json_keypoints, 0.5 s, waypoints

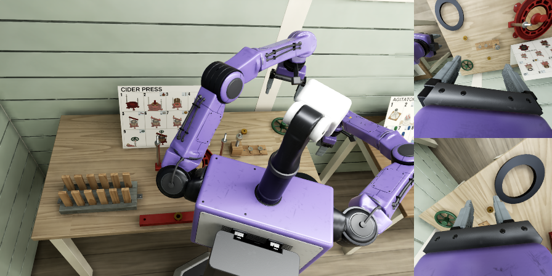R 582 -257 163, 0 0 -100, -100 0 0, 45. L 529 -4 461, 0 0 -100, 0 100 0, 94. Base. Camera -360 112 1198, 62 9 -78, 26 -96 9
{"right": {"points": [581.9, -256.6, 283.1, 614.6, -256.8, 163.1, 549.1, -257.0, 163.1]}, "left": {"points": [529.6, -4.0, 581.3, 529.4, 53.0, 461.3, 529.4, -61.0, 461.3]}, "base": [0.0, 0.0, 0.000]}

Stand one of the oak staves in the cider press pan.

{"right": {"points": [581.5, -255.9, 283.9, 614.4, -255.9, 163.9, 548.9, -256.4, 163.8]}, "left": {"points": [528.5, -3.4, 581.3, 528.4, 53.6, 461.3, 528.5, -60.4, 461.3]}, "base": [0.0, 0.0, 0.310]}
